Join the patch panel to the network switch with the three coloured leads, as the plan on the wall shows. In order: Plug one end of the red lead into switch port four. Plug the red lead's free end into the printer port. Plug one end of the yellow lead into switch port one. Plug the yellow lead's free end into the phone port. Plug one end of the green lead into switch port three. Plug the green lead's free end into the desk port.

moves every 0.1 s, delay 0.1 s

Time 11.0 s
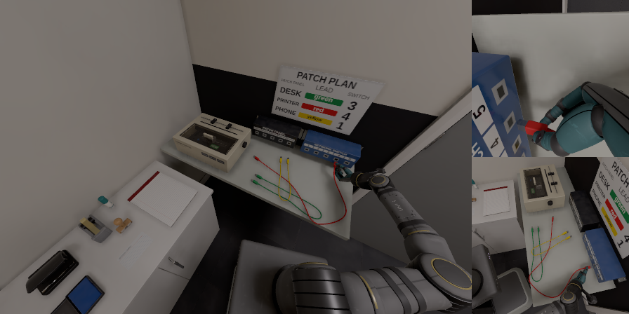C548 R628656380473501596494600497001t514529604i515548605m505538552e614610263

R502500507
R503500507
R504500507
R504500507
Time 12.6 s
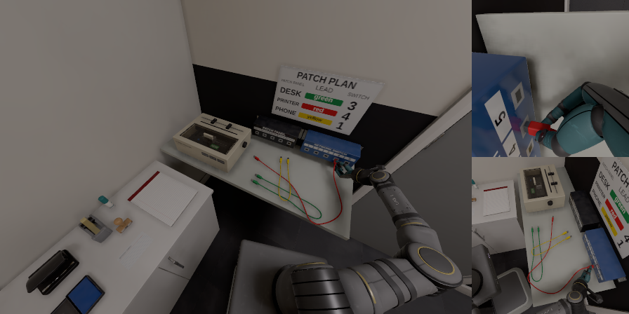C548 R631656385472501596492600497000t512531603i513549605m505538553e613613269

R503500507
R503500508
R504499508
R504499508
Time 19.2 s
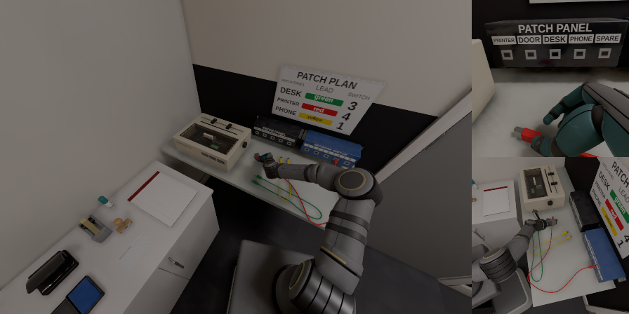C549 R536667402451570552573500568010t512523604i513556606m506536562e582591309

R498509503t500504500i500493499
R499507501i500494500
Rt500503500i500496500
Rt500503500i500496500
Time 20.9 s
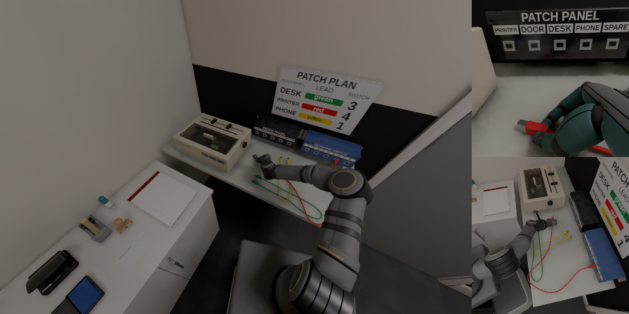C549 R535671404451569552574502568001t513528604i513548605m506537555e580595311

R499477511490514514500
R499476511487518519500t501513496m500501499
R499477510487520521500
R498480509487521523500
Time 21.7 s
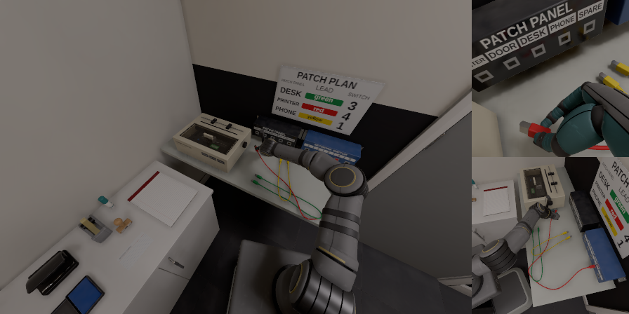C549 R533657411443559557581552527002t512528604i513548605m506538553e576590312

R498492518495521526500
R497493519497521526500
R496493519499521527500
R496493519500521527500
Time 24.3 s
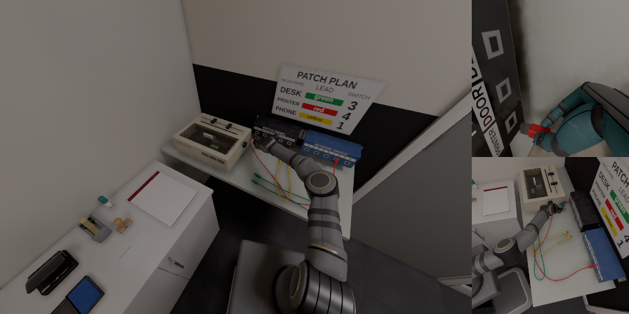C549 R529656433471502596501600498002t512528604i513548605m506538552e569607318

R504498504496501503500
R505498506496501503500
R506498507497500503500
R506500507498500502500
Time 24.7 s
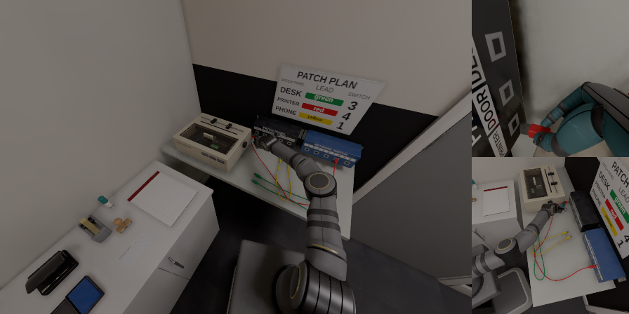C549 R530655434472505596498600494002t512528604i513548605m506538552e569609319

R507500507
R507500507
R507499506
R506499505t504513495i502487495
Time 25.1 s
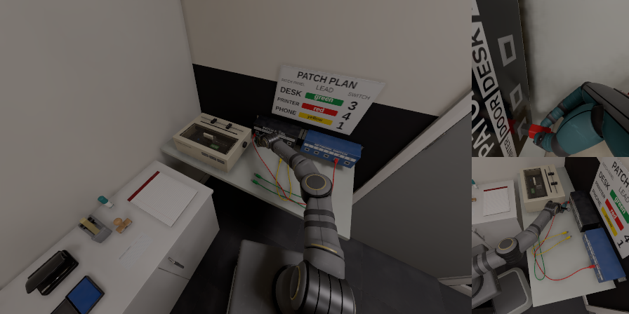C549 R532656437472506596496600492002t512528604i513548605m506538552e567612320

R504499504
hold
hold
hold
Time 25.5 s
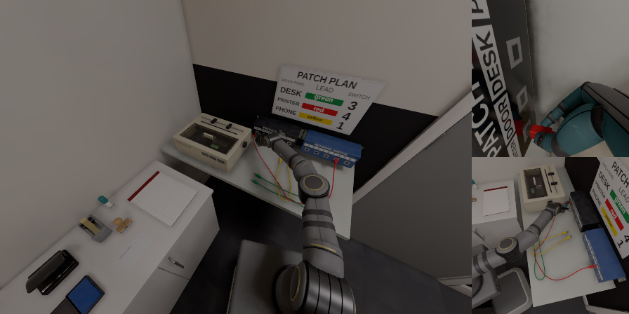C548 R533656438471506596496600492001t512529603i513548605m506538552e565613320

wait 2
R501499500500500500500t504509497i502490496
R500499499t501503499i500497499
Rt500499500i500501500
R500499499t500499500i500501500
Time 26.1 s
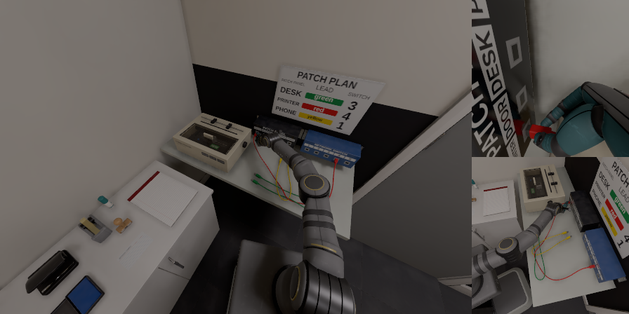C549 R533656438471507596496600492002t512528604i513549605m506538552e566613320

R498499497t500498500i500502500
R495499494t500498500i500502500
R492499492
R492500491t500501500
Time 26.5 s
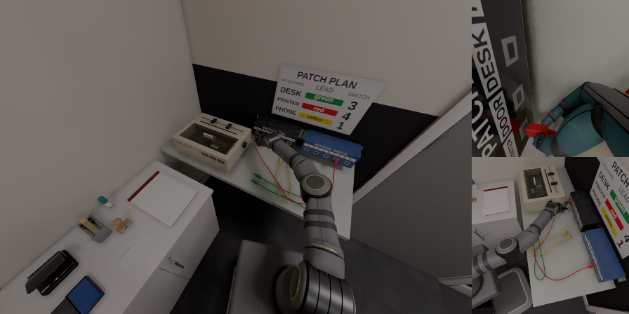C549 R532655436471507596496600492006t512526604i513551605m506538552e567612319

Rt500500501i499502500m500499504
R498500496
Rt501499501i500502500m500499506
Rt501499500i500501500m499500504
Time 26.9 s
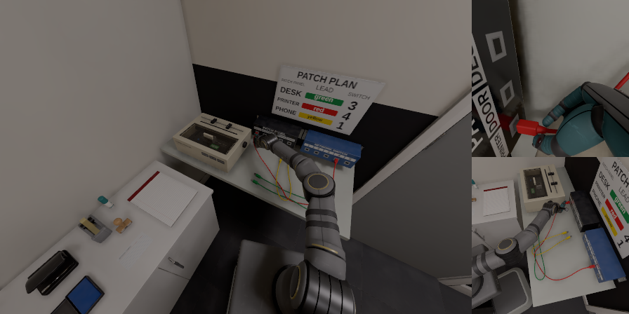C549 R530656434471507596496600492007t512526604i513553606m506537556e568610319

Rm499500504
Rm499500504
Rm500500504
R501499500t500505500i500494500
R502499501
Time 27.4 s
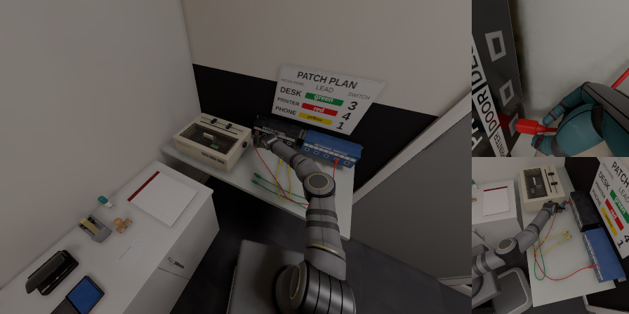C549 R530655434471507596496600492007t513525604i513554606m505536562e568610319

R503499501i501494500m500501500
Rt500504500i501494500
Rt500504500i500498500
Rt500503499i501494498
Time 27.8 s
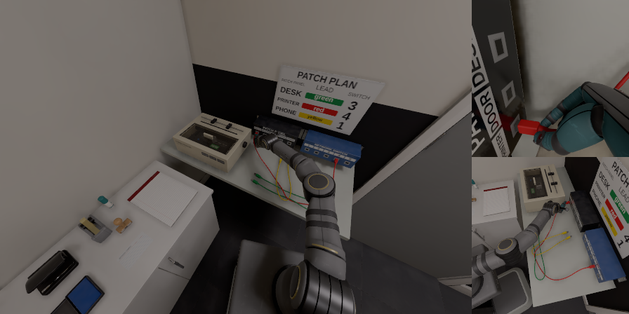C549 R531655435471507596496600492000t513530605i513549607m505537562e568610319

R501499501t501512496i502485495m500500498
Rt502519492i504477490m500500497
R501499501t503522490i505475488
R502499503t503524489i505474487m500500497
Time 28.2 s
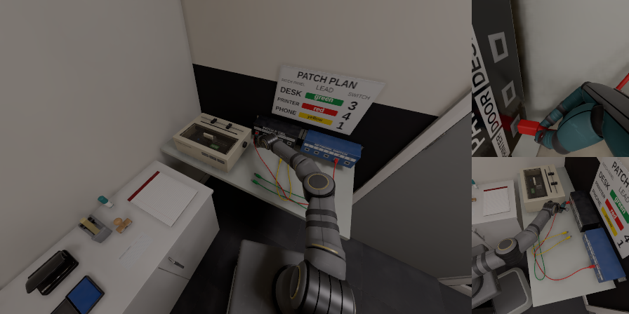C549 R531655435471507596496600492000t512532604i514546606m505537560e568610319

R503499505
R504499507m500500497
R506499509
R507499510
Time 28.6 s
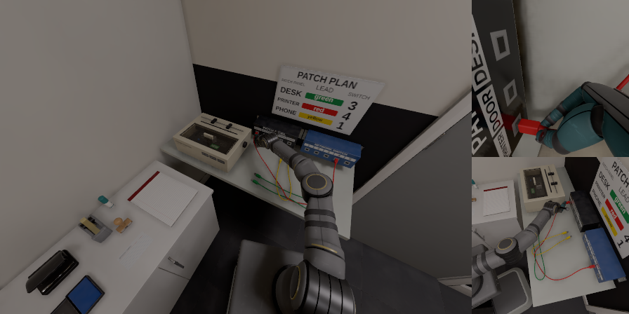C548 R531655436471507595496600492000t511532604i513547606m505537557e567611320

R508498511m500500498
R509498511
R510499511
Rm500500498
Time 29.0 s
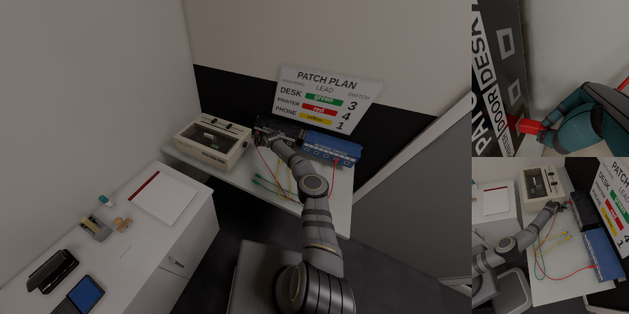C548 R531655438470508595496600491000t510533604i513547606m505537555e565613321

hold
hold
R506498506
R500499499
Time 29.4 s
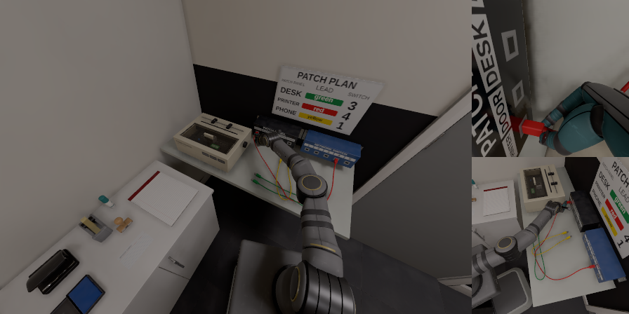C548 R532655439470507595496600491000t505534603i513548607m505537553e564614321

R497500495
R496500493m500501499
Rt507515494i503480491m500500501
Rt505502499i500496497m500499506
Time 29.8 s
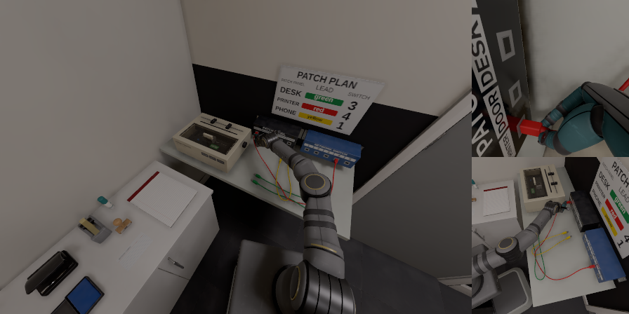C549 R531655436472507596496600492000t509532604i514548606m505538553e566612319

Rt503492501i498507499m500500505
Rt501491500i498510499m500499507
Rt501491501i498510500m500500506
Rt500496500i499505500
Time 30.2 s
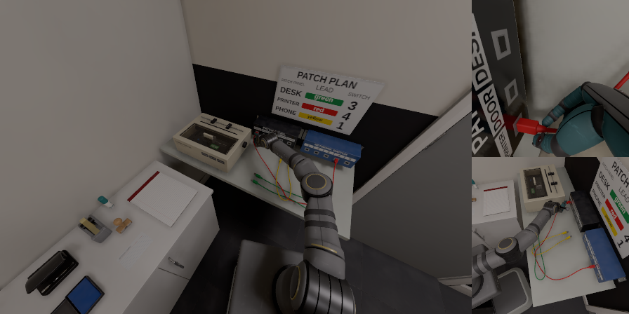C549 R530655436471506596496600492007t512525604i513553605m505536560e567611319

R501500500t500499500i500501500m500501504
hold
hold
hold
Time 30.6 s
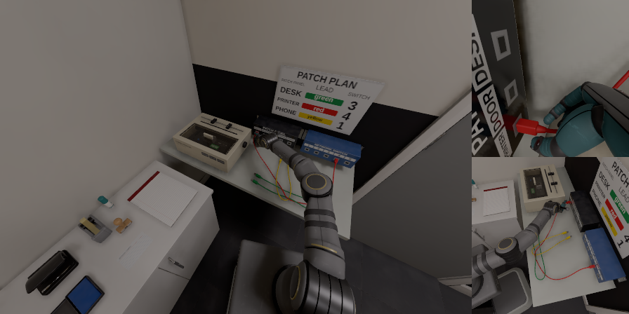C549 R531655436471507596496600492011t513523604i513556605m505537565e567611319

R501499496500500499500m499500500
R502498491499500498500m500500499
R503495482498499495500m500500499
R502490474496498491500m500500499
R497481467493496485500m500500498
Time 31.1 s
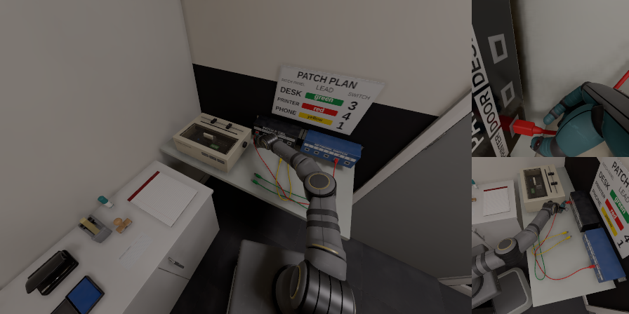C549 R531655433471508595499600491011t513523604i513556605m505537564e569608318

R491473464490495479500
R487466463488494474500
R488466463488494471500
R500474464488494470500
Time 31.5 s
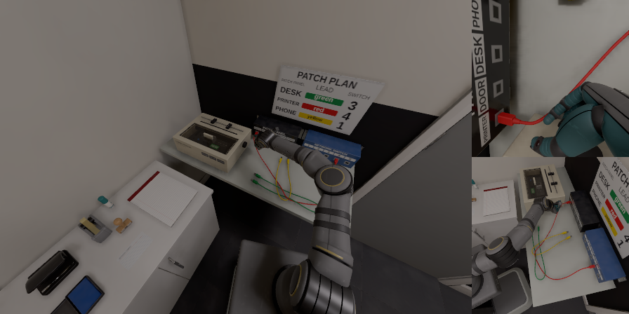C549 R529648421470524592521596482011t513523604i513556605m505537562e572594315

R516485466488493469500
R535497469488493469500
R546505470488493469500
R552511471489494469500
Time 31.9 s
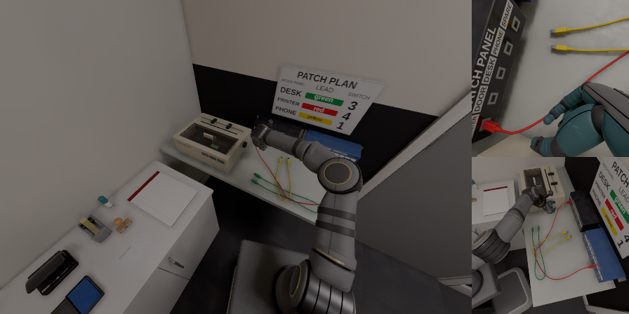C549 R533642409476546585556579474011t513523604i513556605m505537562e569583311

R553512471490494469500
R554513471491494469500
R552514472491494469500e505490491
R549518475491494469500
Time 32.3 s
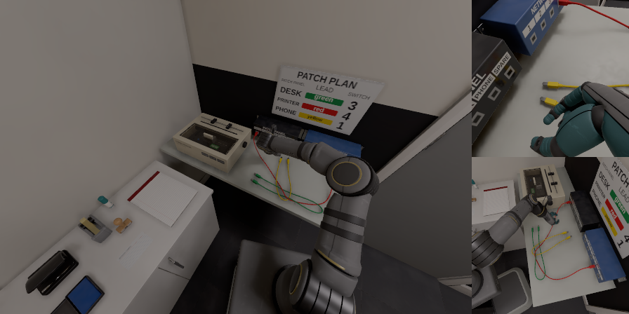C549 R551647399490562578582549471011t513523604i513556605m505537562e571577307

R543523479492494471500
R536528485493495474500
R529531489495496479500
R521527493497497486500
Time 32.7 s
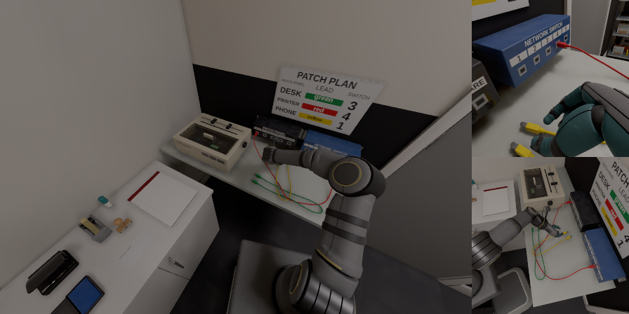C549 R568655391508569572596514475011t513523604i513556605m505537562e571577306

R515519495499498492500
R508510497499499496500
hold
hold
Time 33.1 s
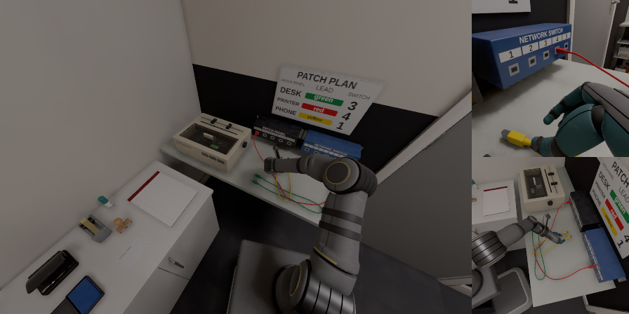C549 R574662389515570570598500478011t513523604i513556605m505537562e571581309

hold
R501501504
R502504508
R503508514
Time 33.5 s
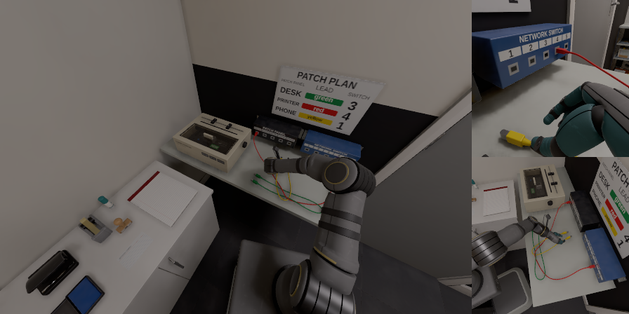C549 R575663390516570570598500478011t513523604i513556605m505537562e571581309

R504510518501500501500
R504512518
R504513515
R502513510
